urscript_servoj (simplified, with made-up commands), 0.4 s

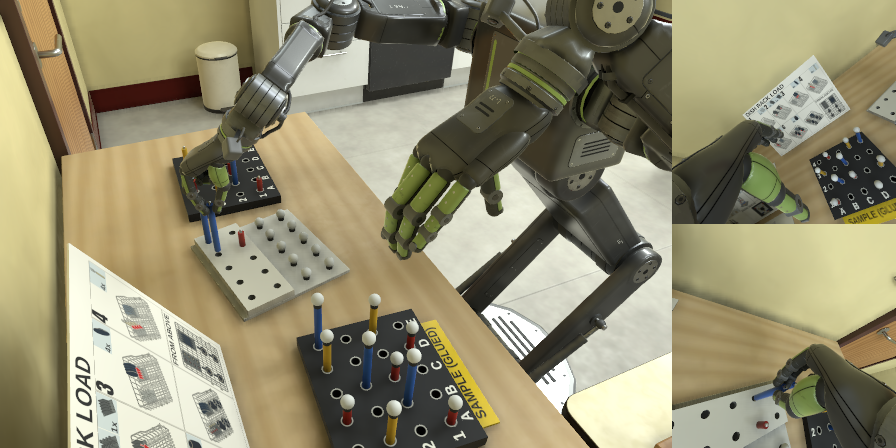R joints 99 6 -107 58 -111 76 -93, 657 -60 135, -1 0 -100, 87 -49 -1, 4, tips 15 37 124, 24 54 125, 7 58 125, -10 40 63, -21 39 56. L joints 104 67 -64 98 -98 96 -152, 478 370 359, 0 0 -100, -100 0 0, 96, tips 15 12 123, 21 -106 124, 4 -106 125, -13 -107 122, -28 -104 102. Torso joints 371. Base. Camera 736 717 678, -30 -73 -61, -93 38 0
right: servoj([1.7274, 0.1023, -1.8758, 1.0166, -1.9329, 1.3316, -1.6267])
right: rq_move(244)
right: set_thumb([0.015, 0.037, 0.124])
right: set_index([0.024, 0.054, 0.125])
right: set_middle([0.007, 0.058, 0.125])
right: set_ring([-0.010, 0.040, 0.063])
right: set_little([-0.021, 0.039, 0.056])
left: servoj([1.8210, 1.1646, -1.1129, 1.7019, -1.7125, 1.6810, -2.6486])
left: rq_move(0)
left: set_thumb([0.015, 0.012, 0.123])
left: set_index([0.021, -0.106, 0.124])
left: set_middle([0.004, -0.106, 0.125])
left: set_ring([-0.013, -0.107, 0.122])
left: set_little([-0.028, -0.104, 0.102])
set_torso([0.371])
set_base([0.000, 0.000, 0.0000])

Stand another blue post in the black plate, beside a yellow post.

right: servoj([1.8701, 0.1589, -1.8106, 1.0101, -1.8477, 1.4281, -1.7652])
right: rq_move(255)
right: set_thumb([0.015, 0.040, 0.124])
right: set_index([0.023, 0.051, 0.125])
right: set_middle([0.006, 0.055, 0.124])
right: set_ring([-0.010, 0.040, 0.062])
set_base([0.000, 0.000, -0.0001])
